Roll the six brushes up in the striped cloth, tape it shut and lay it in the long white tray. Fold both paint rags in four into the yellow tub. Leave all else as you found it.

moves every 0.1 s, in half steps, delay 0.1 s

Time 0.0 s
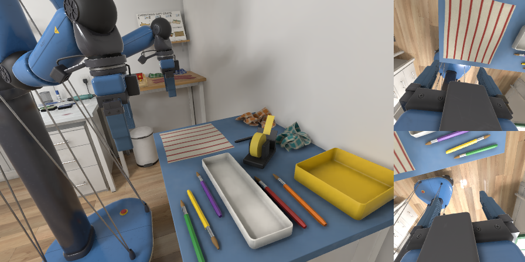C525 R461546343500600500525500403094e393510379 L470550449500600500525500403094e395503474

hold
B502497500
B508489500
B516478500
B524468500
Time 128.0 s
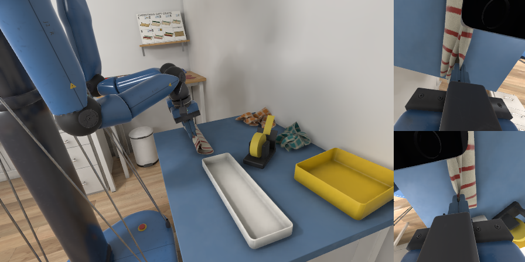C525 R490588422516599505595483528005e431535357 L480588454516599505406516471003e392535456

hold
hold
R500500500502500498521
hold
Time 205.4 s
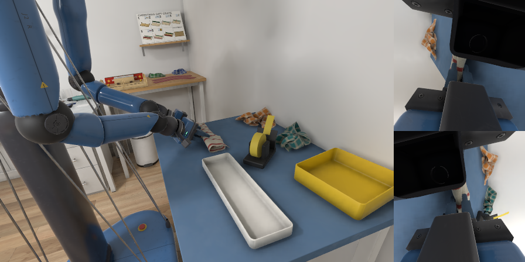C525 R503596432571556543552417521014e422533344 L494596452582555517448583480015e376530461

R504492501 L505492503
R504492501 L505492503
R504494501 L504494501
hold
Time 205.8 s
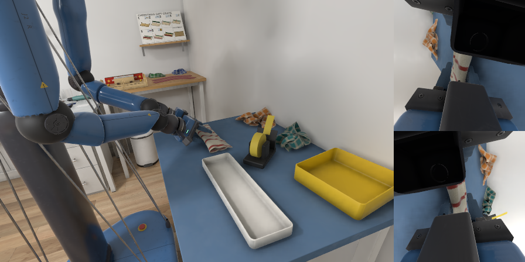C525 R504594432571556543552417521037e422533344 L495594453581555517448583480038e376530461

hold
hold
hold
R496494499 L495494497
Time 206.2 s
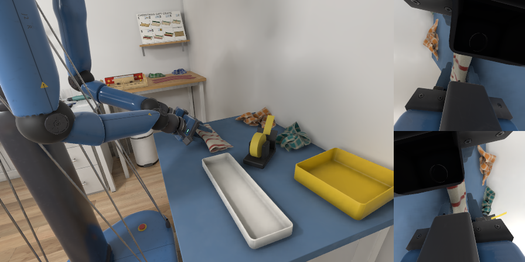C525 R504594432571556543552417521037e422533344 L496594453582555517448583480038e377530461

R489490496 L489490496
R485490495 L485490495
R485490495 L485490495
R480490492 L480490494
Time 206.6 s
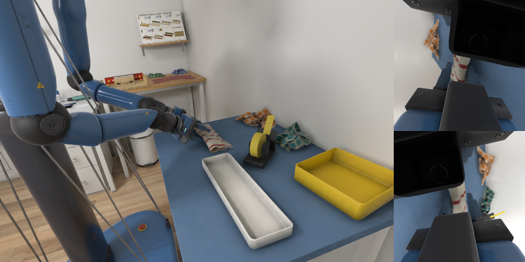C525 R502592431571556543552417521037e421532342 L493592452582555517448583480038e375529462

R478490492 L478490492
R478488492 L478488492
R480488492500502500509 L480488494500500502509
R487490497496502509500 L487490497496500511500
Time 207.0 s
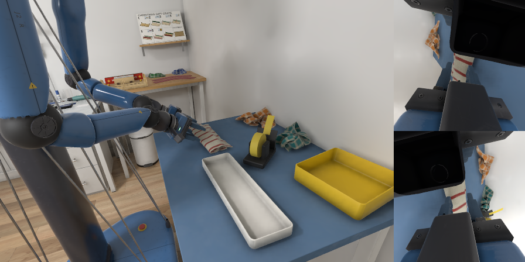C525 R497590429571556543552417520037e419532338 L489589450581556517448583480038e371528465

R496490499492500522519 L493492497492500520519
R500490500489500527500 L498490498489500527500
R498490500489500527510 L500490500490500529525
R500488502490500529500 L500488502490500529500
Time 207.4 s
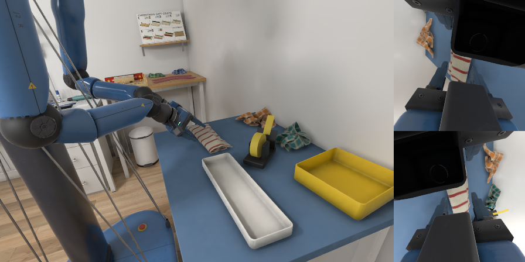C525 R496587429562569538565428525063e419532338 L487587450571569513435572475063e370528464

R503486504490500529509 L502486502490500529510
R507484507490500529500 L507486503489500527500
R509486506489500527500 L511486504491500524500
R507490503493500516500 L509490504493500516500
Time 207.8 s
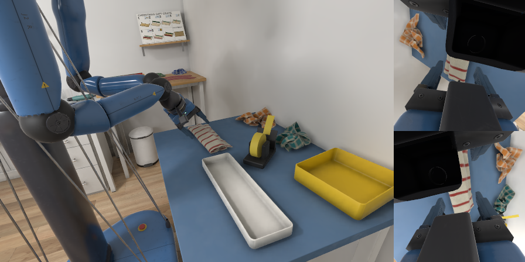C525 R497584430545583532579446530076e422533345 L488584451555583507422555469076e376530459

L502496502497500507500
hold
hold
hold
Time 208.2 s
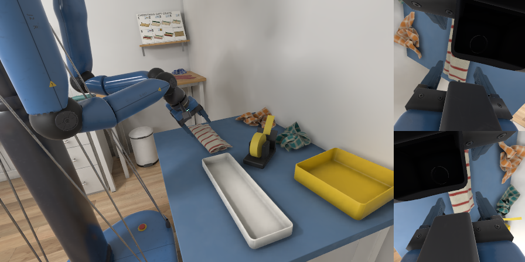C525 R497583430541586531581450531076e424533348 L489583451551586505419550468076e380531458

hold
L502502502
hold
R500500500
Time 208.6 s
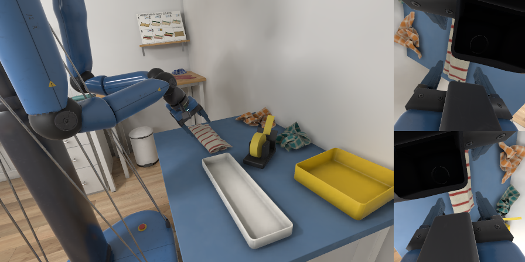C525 R497583430541586531581450531076e424533348 L489584451551586505419550468076e380531458

hold
hold
R510502500497500513500 L507504505496500511500
R518506498491500524500 L514506509491500524500
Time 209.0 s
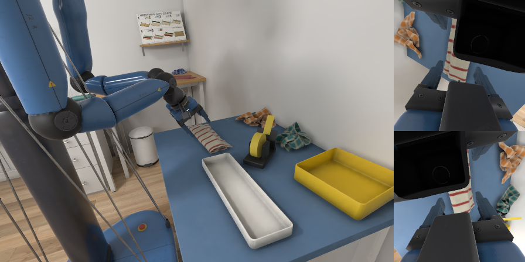C525 R497584430540587530581451532076e424533348 L489584451550586505419549468076e380531458

R522508498490500529500 L517506511490500529500
R520510500490500529503 L517510511490500529500
R516510501488498529500 L514510507490500529500
R510510500489498527500 L509510504490500529500
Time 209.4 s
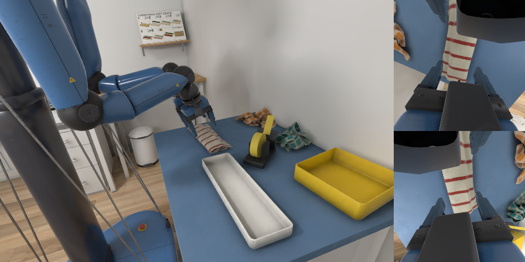C525 R502586430520595523590473535076e433532358 L493586453531595497411528465076e393533455

R510514500491500524500 L509514504491500526500
R510522500491500524500 L509520504490500522500
R509528502490500522500 L507528503492500520500
R504532501491500518500 L506532501493500518500
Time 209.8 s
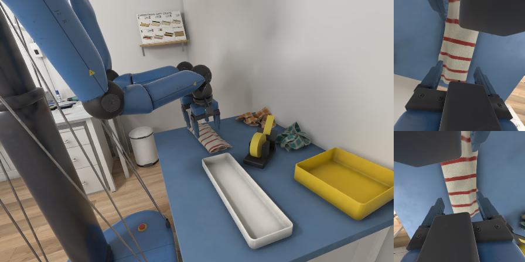C525 R504590430501599516593493537079e443530366 L495590454512599489407507464076e407533456

R502530500496500509500 L502530502496500511500
R500526500 L500528500
R498524500 L498524498500500500500
R498522498 L498520498
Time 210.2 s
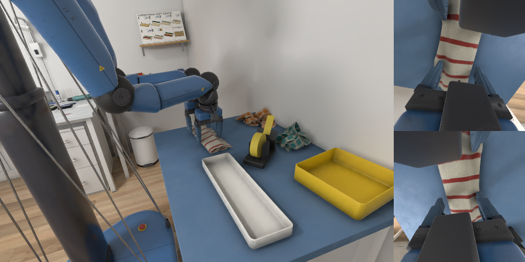C525 R505597430495599513593500537079e448528370 L495597454505599487407500464076e413532456

L500512500
R500504500
hold
L500500500
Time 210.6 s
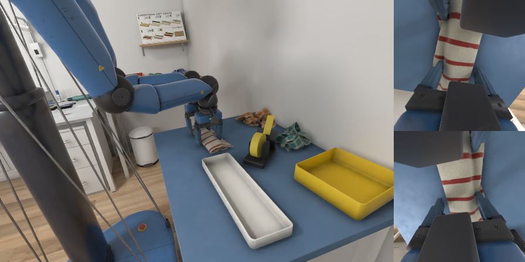C525 R504599430495599513593500537079e448528370 L495599454505599487407500464076e413532456

R500498500500500500487 L498500498500500500490
hold
R500500500
hold
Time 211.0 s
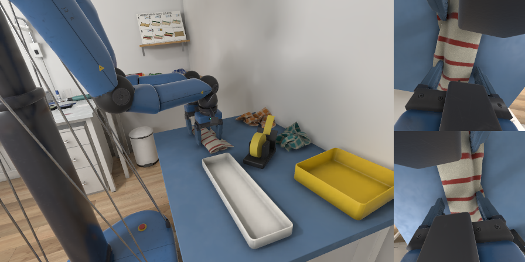C525 R504599430495599513593500537079e448528370 L495599454505599487407500464071e413532456

hold
hold
hold
hold
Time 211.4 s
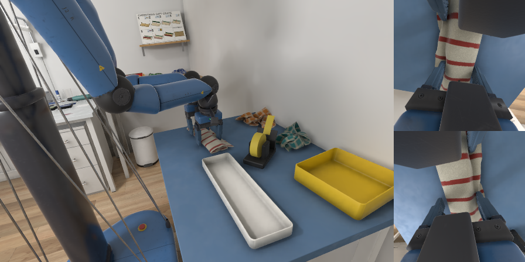C525 R505599430495599513593500537071e448528370 L495599454505599487407500464066e413532456

hold
hold
hold
hold
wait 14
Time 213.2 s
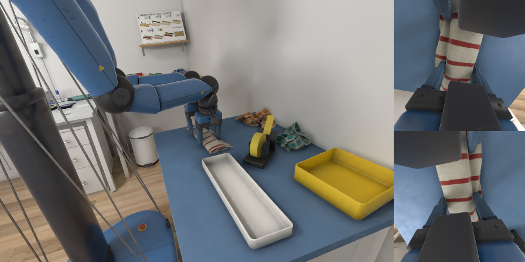C525 R505599430495599513593500537066e448528370 L495599454505599487407500464066e413532456

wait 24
R500500500500500500490 L500500500500500500490
hold
hold
hold
R500498500
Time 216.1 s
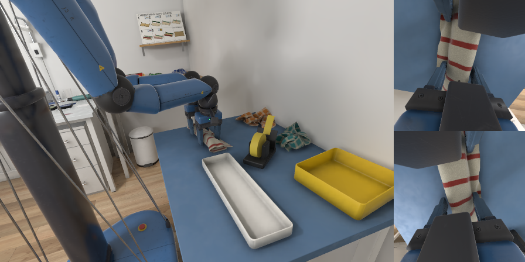C525 R505599430495599513593500537056e448528370 L495599454505599487407500464056e413532456

hold
L500498500
hold
hold
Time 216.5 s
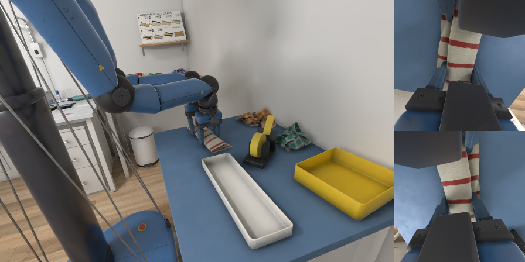C525 R505599430495599513593500537056e448528370 L495599454505599487407500464056e413532456

L500500500
hold
hold
hold
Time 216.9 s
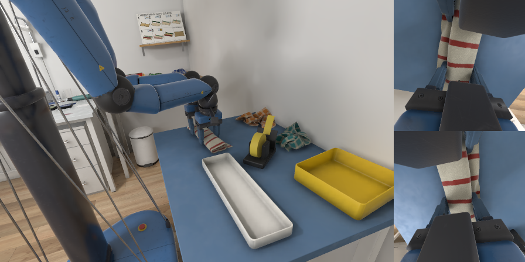C525 R505599430495599513593500537056e448528370 L495599454505599487407500464056e413532456

hold
hold
hold
hold
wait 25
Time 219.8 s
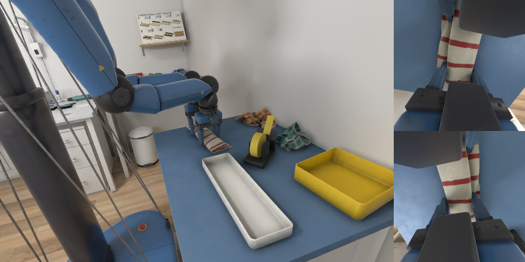C525 R505599430495599513593500537056e448528370 L495599454505599487407500464056e413532456

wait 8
R500500500500500500490 L500500500500500500490
L500498500
R500498500500500500490 L500498500500500500490
R500496500 L500498500
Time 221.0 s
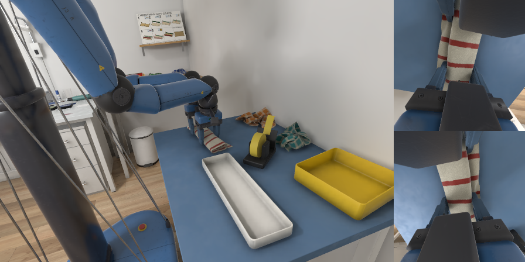C525 R505599430495599513593500537052e448528370 L495599454505599487407500464054e413532456

R500496500500500500490 L500496500500500500490
R498496500500500500490 L500496500500500500490
R498496500500500500490 L500496500500500500490
R500496500 L500494500
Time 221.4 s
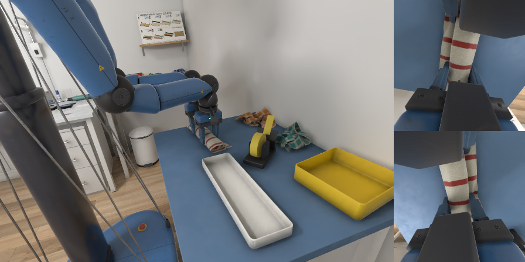C525 R504598430495599513593500537045e448528370 L495599454505599487407500464044e413532456

R500494500500500500490 L500494500500500500490
R500492498500500500490 L500494500500500500490
R500494500500500500490 L500496500500500500490
R500494500500500500490 L500494500
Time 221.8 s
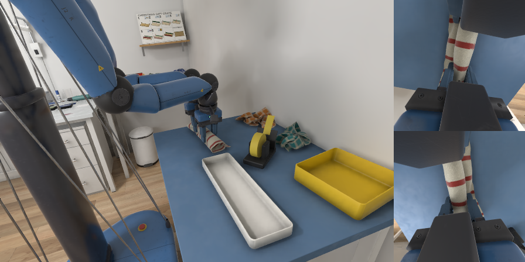C525 R505597430495599513593500537036e448528370 L495597454505599487407500464027e413532456

R500492500 L498492500500500500490
R498492500500500500490 L500490500500500500490
R498494500500500500490 L500492500500500500490
R500494498500500500490 L500494500
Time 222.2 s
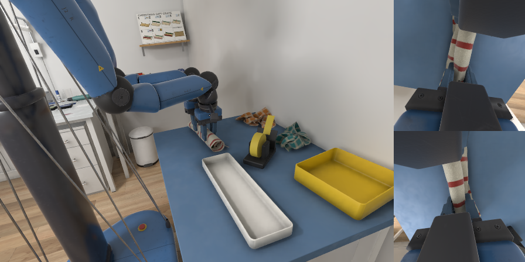C525 R505595430495599513593500537028e448528370 L495596454505599487407500464027e413532456

R500494500 L500494500
R500496500 L500494500
R500494500500502500490 L500494500
R500494500500502500490
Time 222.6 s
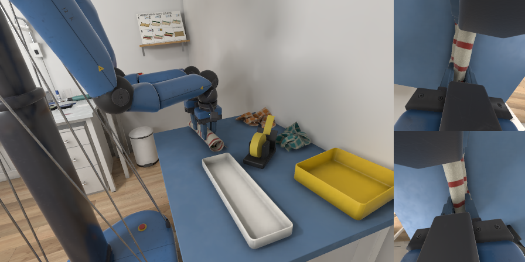C525 R505594430495599513593500537027e448528370 L495595454505599487407500464027e413532456

R500496500500500500490 L500496500
hold
R500498500 L500498500
hold
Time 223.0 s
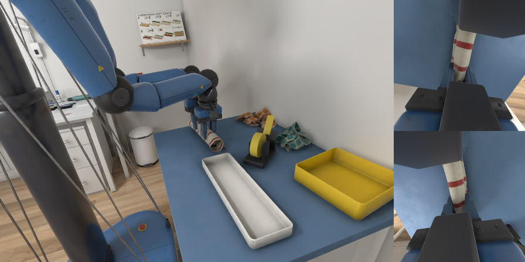C525 R505594430495599513593500537027e448528370 L495594454505599487407500464027e413532456

hold
hold
R502488500504500491500 L502488500504498491500
R504476501508500480500 L504476501506498480500
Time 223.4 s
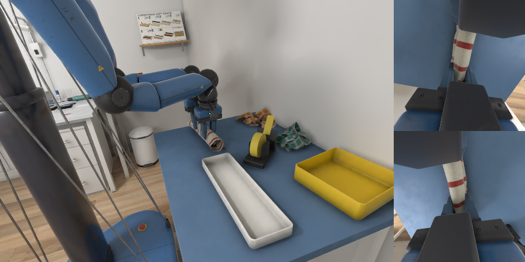C525 R505593430496599513593499537027e448528370 L495594454506599488407501464027e413532456

R504476501510502478500 L504476501507500476500
R504482501510502478490 L504482501510500478490
R506490501510500478491 L504490501510500478490
R507496503508500478491 L506496501508500478490
